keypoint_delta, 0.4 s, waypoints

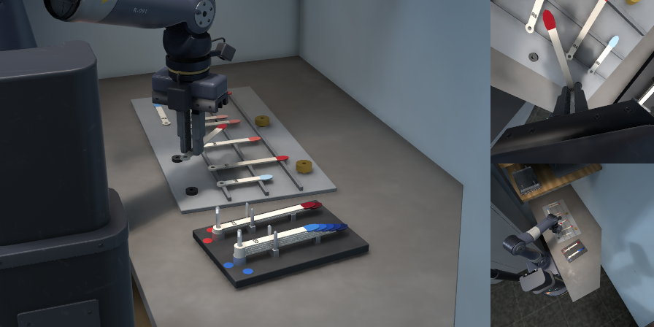R -91 542 1196, 0 100 0, 92 0 -40, 11. Base. Camera 1402, 0 43 90, 100 1 0

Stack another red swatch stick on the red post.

R534485416516500500486500494 B500500500
